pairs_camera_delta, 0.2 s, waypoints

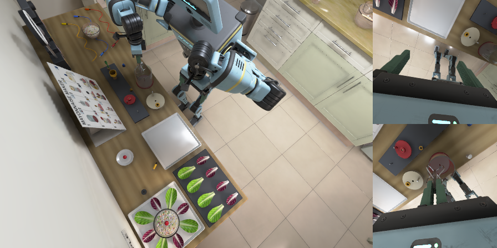R -252 -341 924, -12 39 91, -18 -91 37, 7. L 24 -140 754, -10 38 92, -71 -67 20, 110. Base. Camera 1819, 10 -38 -92

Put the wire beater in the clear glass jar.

R: position x=+2 y=-15 z=+11 rotation rx=+0.4 ry=+1.6 rz=+2.9 grip=-7 | L: position x=+0 y=+0 z=+0
